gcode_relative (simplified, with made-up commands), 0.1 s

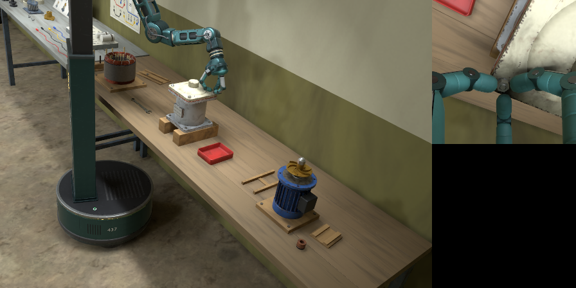R 417 -363 226, 0 0 -100, -28 96 0, 18, tips 0 -18 136, 15 8 136, -15 9 137. Base. Camera -241 -1971 986, 35 79 -51, 94 -33 13

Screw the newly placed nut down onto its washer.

G91 G1 X0.0 Y-0.4 Z0.0 A0.1 B0.1 C2.0 S18.2
